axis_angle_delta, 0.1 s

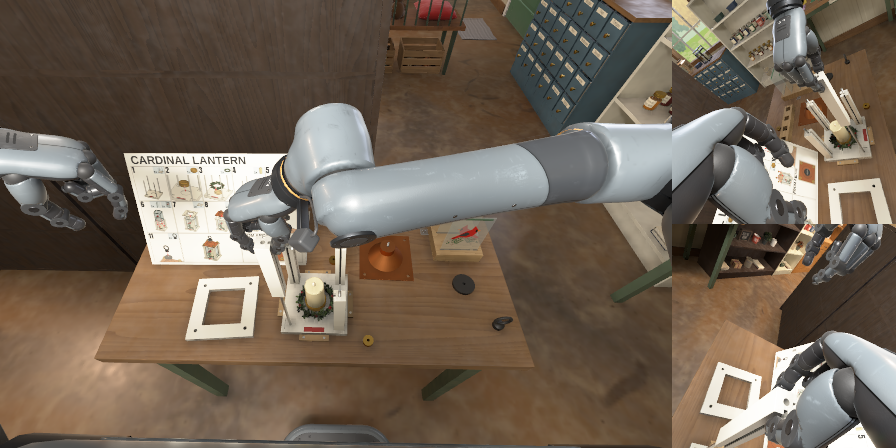R 385 115 1203, 0 1 -100, 26 97 1, 8, tips 16 28 123, 25 62 125, 6 45 63, -14 43 56. L 386 331 1271, 0 0 -100, -50 86 0, 20, tips 17 -21 123, 26 -72 124, 6 -43 75, -13 -40 67. Base. Head 1 53. Camera 124 1 1599, 60 1 -80, 2 -100 0

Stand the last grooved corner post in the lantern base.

right position: -0.3 0.3 -0.8; gripper: 0.0; thumb: 0.4 1.9 -0.6; index: -0.2 -2.0 -0.8; middle: 0.0 0.0 0.0; ring: 0.0 0.0 0.0
left thumb: 0.0 0.0 0.0; index: 0.0 0.0 0.0; middle: 0.0 -0.1 -0.1; ring: 0.0 0.0 -0.1
base: 0.0 0.0 0.0
